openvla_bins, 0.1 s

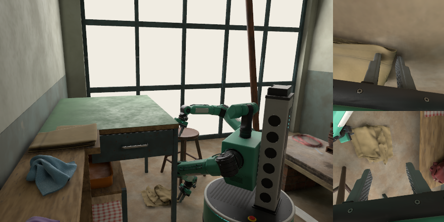R 77 183 1966, -37 93 0, -84 -34 -43, 60. L 106 733 2015, -48 87 6, 43 30 -85, 26. Base. Camera 1225, 1 -97 -25

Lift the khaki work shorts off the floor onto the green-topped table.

128 128 128 128 128 128 139 128 128 129 128 128 128 52 128 128 128
